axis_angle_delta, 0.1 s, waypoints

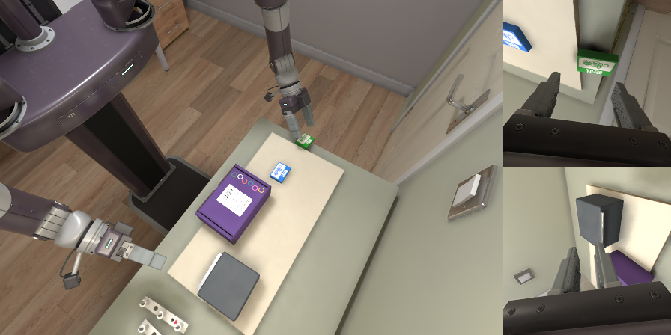R 458 -231 186, 81 21 -54, -53 -13 -84, 24. L 534 337 66, 61 -28 -74, 13 96 -25, 74. Base. Camera 681 -163 777, -27 36 -89, 83 55 -3

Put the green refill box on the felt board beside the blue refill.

right position: 0.0 0.0 -0.1; rotation: 0.17 -0.98 0.02 0.3
left position: 0.0 0.4 0.1; rotation: -0.13 -0.14 0.98 1.8
base: 0.0 0.0 0.0
